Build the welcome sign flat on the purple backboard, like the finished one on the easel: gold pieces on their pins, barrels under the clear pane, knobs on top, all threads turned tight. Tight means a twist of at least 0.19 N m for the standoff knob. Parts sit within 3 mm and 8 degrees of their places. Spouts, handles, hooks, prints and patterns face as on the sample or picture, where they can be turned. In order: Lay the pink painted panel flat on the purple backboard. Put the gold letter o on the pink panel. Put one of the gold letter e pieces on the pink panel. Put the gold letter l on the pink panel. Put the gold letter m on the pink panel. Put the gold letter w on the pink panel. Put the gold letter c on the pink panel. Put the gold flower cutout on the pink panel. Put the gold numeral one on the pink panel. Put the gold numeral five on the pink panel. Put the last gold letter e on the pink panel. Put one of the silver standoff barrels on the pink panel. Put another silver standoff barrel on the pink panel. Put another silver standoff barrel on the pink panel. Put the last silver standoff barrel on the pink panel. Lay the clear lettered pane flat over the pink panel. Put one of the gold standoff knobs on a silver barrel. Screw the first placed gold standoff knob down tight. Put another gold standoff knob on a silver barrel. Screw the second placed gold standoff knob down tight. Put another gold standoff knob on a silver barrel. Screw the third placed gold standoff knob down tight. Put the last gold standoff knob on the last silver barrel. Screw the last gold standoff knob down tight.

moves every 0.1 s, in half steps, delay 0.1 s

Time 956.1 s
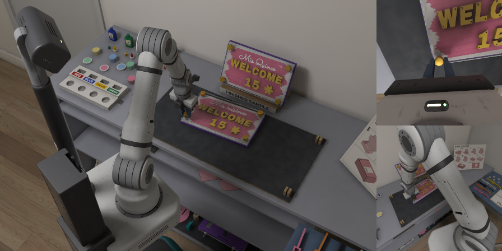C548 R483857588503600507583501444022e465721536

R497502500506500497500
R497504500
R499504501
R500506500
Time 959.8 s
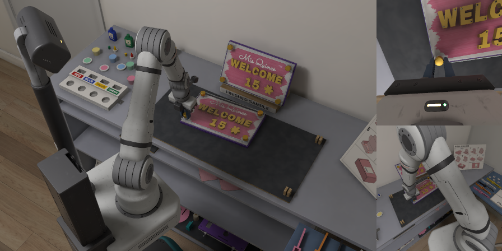C548 R482857587506599513583503444022e465720536

R500506500
R500508500
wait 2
R500502500
R500496500
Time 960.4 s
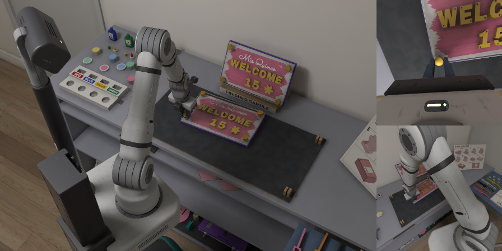C548 R482857587506599514583503444022e465720536

hold
hold
hold
hold
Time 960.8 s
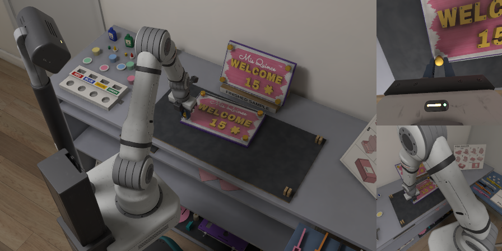C548 R482857587506599513583503444022e464719535

hold
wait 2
R501498504
R503500506
hold
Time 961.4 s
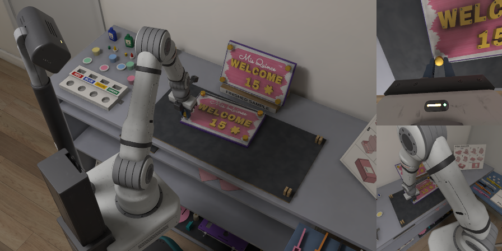C548 R482857588506599513583503444022e464719535

R500502500
R500502500
R500504500
R500504500
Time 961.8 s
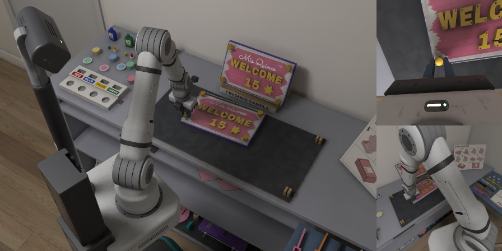C548 R483857588506599513583503444022e465720536

R500504500
hold
R500504500
hold
hold
R500502500
hold
R499502499
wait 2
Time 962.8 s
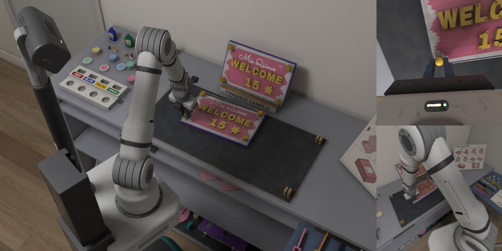C548 R483858588506599513583503444022e465720536

R500500500
R500500500
hold
hold
R500500500500512500500
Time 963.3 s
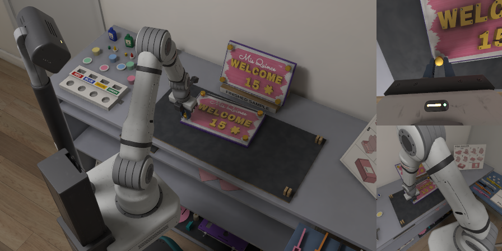C548 R483858588506599513583502444022e465720536

R500500500500524500500
R500500500500534500500
R499500501500544500500
R499500501500554500500
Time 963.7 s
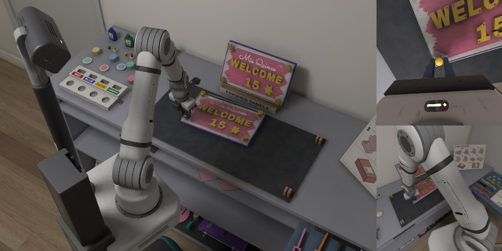C548 R483858588508599512573502432022e464720536

R499500501500560500500
R499500501500562500500
R499500501500562500500
R499500501500562500500
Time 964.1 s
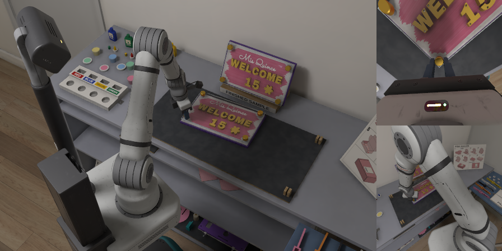C548 R482858588513599507532502405022e462721538

R499500501500562500500
R499500501500564500500
R499500501500564500500
R499500501500562500500
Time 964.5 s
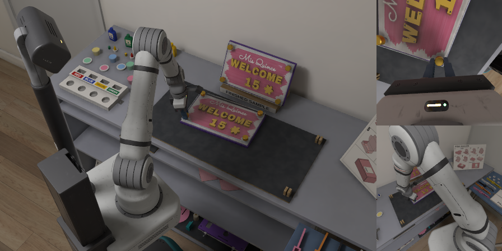C548 R482858588514599500485502401022e461723539

R499500501500562500500
R499500501500564500500
R499500501500564500500
R499500501500562500500
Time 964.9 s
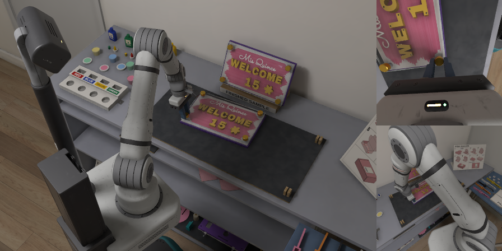C548 R483858588512599493441502419022e462724541

R499500501500562500500
R500500503500562500500
R500500503501562499500
R500500503501564499500
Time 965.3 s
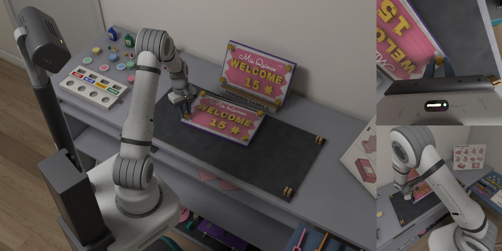C548 R483858589508599488411502455022e463726543

R500500503500564500500
R500500503501562499500
R500500503501562499500
R500500503501564499500
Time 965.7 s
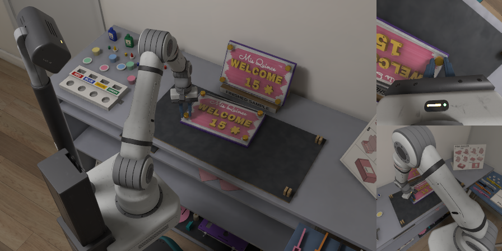C548 R483858589501599485400502501022e465727543

R501500501501564499500
R501500501501562499500
R501500501500562500500
R501500501500562500500
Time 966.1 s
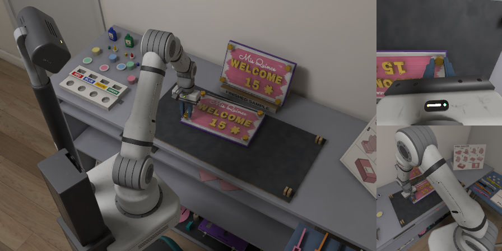C548 R483858589495599486412502547022e468728543

R501500501501560499500
R501500501501550499500
R501500501500536500500
R501500501500520500500
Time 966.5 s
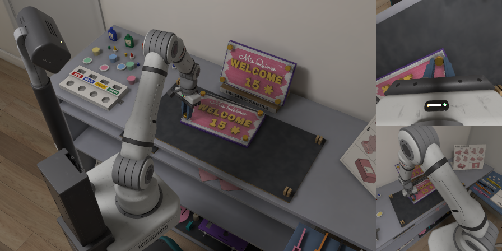C548 R483858588490599490437502578022e470727542

hold
hold
R501500501501498499510
R501500501501498499508
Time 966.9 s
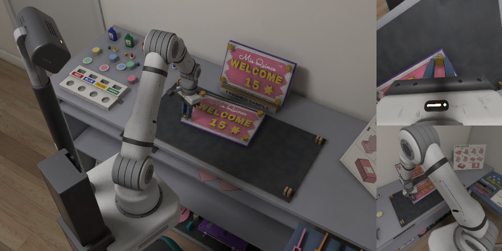C548 R483858588489599490442502582022e470727541

hold
hold
R499500499500494500500
R497500500500462500500
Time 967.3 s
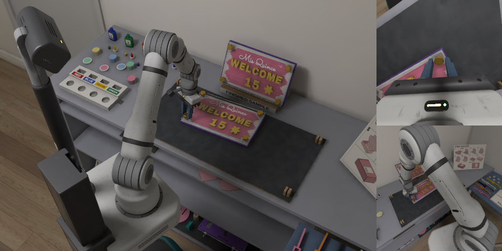C548 R483858589489599491441501581030e470727541

R497500500500426500500
R499498501500410500500
R500498500500408500500
R499500499501408499500
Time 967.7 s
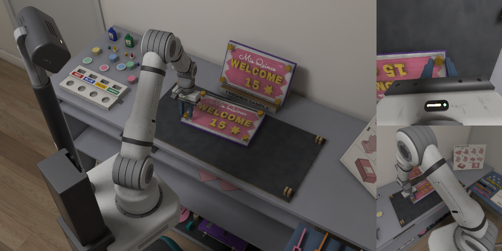C548 R483858589496599487408501539030e468728542

R497500500504408499500
R499500499504408501500
R500500500504408501500
R499500499506408503500
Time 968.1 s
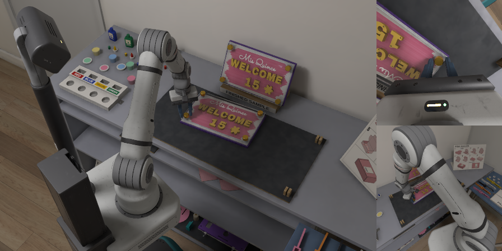C548 R483858589505599490405501470030e465726542

R499498499504408504500
R500498497503408506500
R501500499503408506500
R501502499503408506500
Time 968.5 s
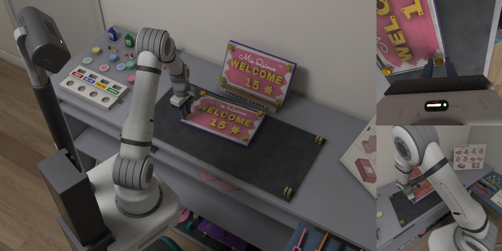C548 R482858588506600496439501421030e464724540

R500500500501408507500
R500498500500408506500
R501500499499408504500
R501500499499408504500
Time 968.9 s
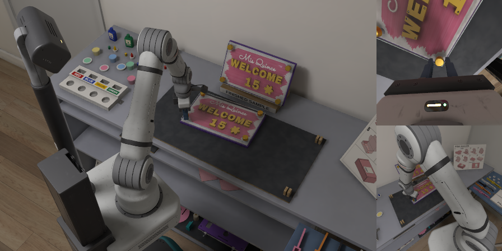C548 R483858588502600501513501401030e465723539

R500500500499408504500
R500500500499408501500
R500500500500412500470
R500498500500442500500
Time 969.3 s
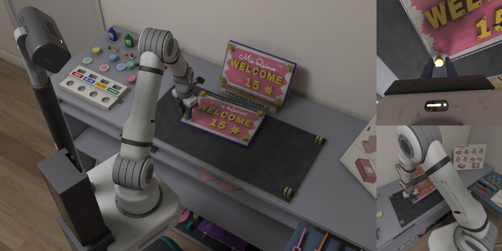C548 R483858588500600501573500432030e466723539

R500498500499482501500
R500500500500540500500
R500500500500592500500
R500500500500616500500
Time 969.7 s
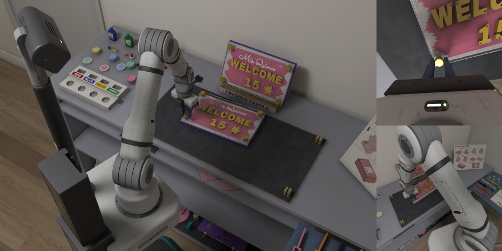C548 R483858588500600500569500428022e466723539

R500500500500620500500
R500500500500618500500
R500500500500618500500
R500500500500620500500
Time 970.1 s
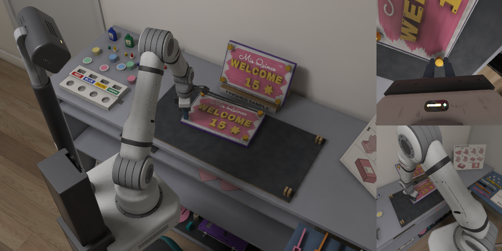C548 R483858588500600500487500401022e466723539

R500500500500620500500
R500500500500618500500
R500500500500618500500
R500500500500620500500
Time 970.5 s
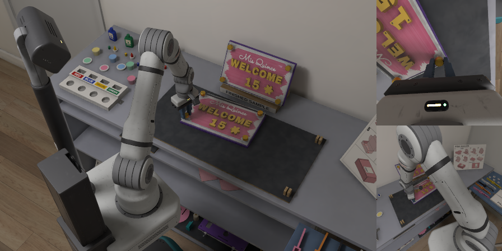C548 R483858588500600500414500448022e466723539

R500500500500620500500
R500500500500618500500
R500500500500618500500
R500500500500620500500
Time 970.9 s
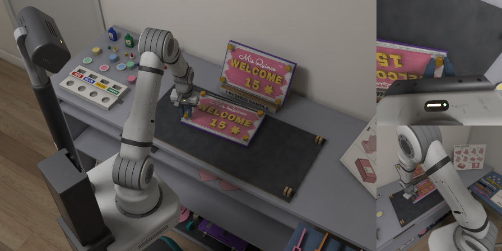C548 R483858588500600500403500524022e466723539

R500500500500620500500
R500500500500618500500
R500500500500618500500
R500500500500620500500
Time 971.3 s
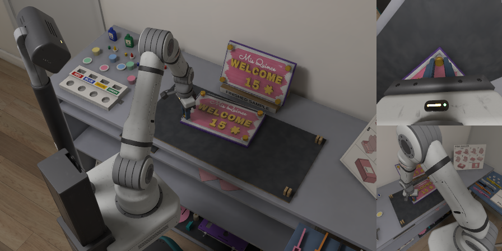C548 R483858588500600500469500595022e466723539

R500500500500620500500
R500500500500618500500
R500500500500618500500
R500500500500620500500
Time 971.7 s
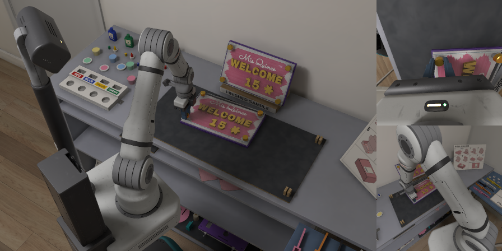C548 R483858588500600500555500584022e466723539

R500500500500620500500
R500500500500618500500
R500500500500610500500
R500500500500570500500
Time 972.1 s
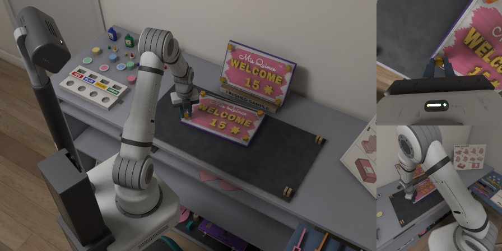C548 R483858588500600500600500510022e466723539

hold
hold
R500500500500500500500
hold
R500500500500492500510
